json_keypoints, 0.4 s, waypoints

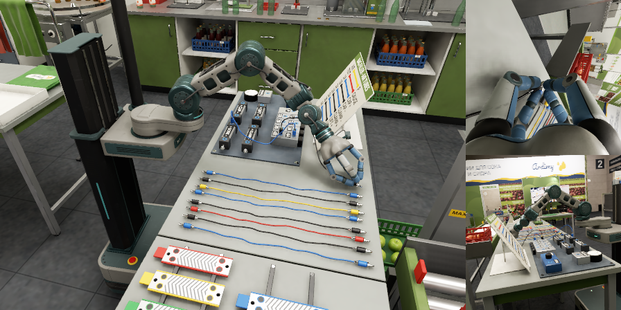R 829 -164 890, 63 -53 -57, -14 -80 58, 14, tips 0 -20 156, 13 0 154, 0 13 154, -20 0 156. Base. Camera 572 -1043 1584, -14 80 -59, 99 17 -1
{"arm": {"points": [753.3, -101.1, 958.7, 830.9, -150.9, 880.1, 826.1, -178.0, 899.9], "thumb": [0.0, -19.8, 156.4], "index": [12.7, 0.0, 153.8], "middle": [0.0, 13.2, 153.8], "ring": [-19.7, 0.0, 156.4]}, "base": [0.0, 0.0, 0.000]}

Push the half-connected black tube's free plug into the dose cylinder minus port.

{"arm": {"points": [753.2, -106.2, 1020.6, 820.3, -153.2, 932.4, 818.7, -170.4, 942.6], "thumb": [0.0, -14.7, 154.3], "index": [10.7, 0.0, 152.9], "middle": [0.0, 11.3, 152.9], "ring": [-10.8, 0.0, 152.5]}, "base": [0.1, 0.0, 0.000]}
